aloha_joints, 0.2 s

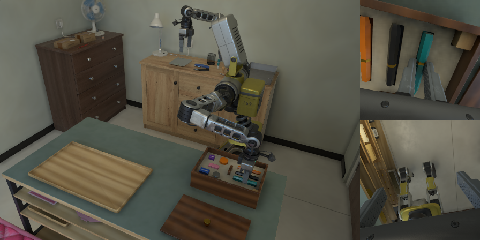R joints 156 15 -126 72 -29 103 -137, 390 -103 1246, 0 0 -100, 0 -100 0, 110. L joints 129 71 59 109 81 80 -3, -177 517 915, 0 0 -100, 1 100 0, 14. Torso joints 358. Base. Camera -264 1480 1747, 33 -79 -51, -91 -41 4
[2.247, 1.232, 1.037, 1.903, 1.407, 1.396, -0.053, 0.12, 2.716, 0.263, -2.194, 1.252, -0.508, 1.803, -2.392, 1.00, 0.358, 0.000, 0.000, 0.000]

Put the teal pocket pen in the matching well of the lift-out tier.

[2.253, 1.235, 1.053, 1.905, 1.415, 1.374, -0.054, 0.00, 2.716, 0.263, -2.194, 1.252, -0.508, 1.802, -2.392, 1.00, 0.358, 0.000, 0.000, 0.000]
